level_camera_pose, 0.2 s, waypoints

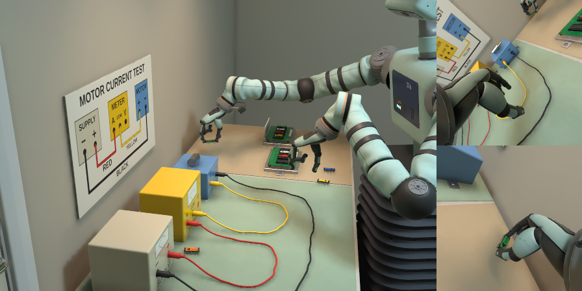R -28 577 1566, 0 100 0, -98 0 -19, 20, tips 13 17 105, 12 61 106, 5 38 53. L 229 516 1187, 0 100 0, 97 0 -26, 30, tips 13 -10 105, 13 -69 105, 5 -37 63. Base. Camera 638, 0 36 93, 100 0 0
R493644642500600500402500481020t500500500i500500500m500500500 L557629547500600500597500474030t500500500i500500500m500500500 B500500500

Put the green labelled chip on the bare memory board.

R497643641500600500406500466005t500508498i501493498
